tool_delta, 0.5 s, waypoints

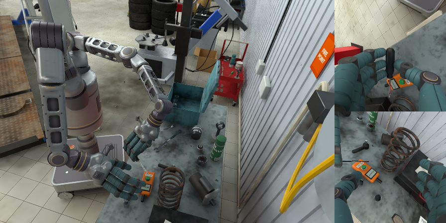R -110 905 550, 81 59 9, 37 -37 -85, 164, tips 0 -98 232, 37 94 235, 0 94 235, -37 95 235. L -122 989 766, -44 87 -23, 64 48 60, 20, tips 0 24 230, 37 -23 234, 0 -24 234, -37 -23 234. Camera 1961, 5 65 76, 100 -7 0

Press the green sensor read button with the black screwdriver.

R500500500500500500501t500500500i500501500m500501500r500500500 L469490463540501446485t500479491i500511496m500512496r500512496
